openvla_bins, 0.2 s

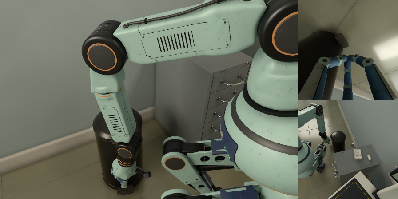R -108 324 947, -17 71 69, -75 36 -55, 0, tips 0 -11 144, 6 2 145, -6 2 145. Camera 1005, 0 -79 -61

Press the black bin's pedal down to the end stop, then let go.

126 144 154 129 132 130 0 128 122 132 139 134 135 117 134 135
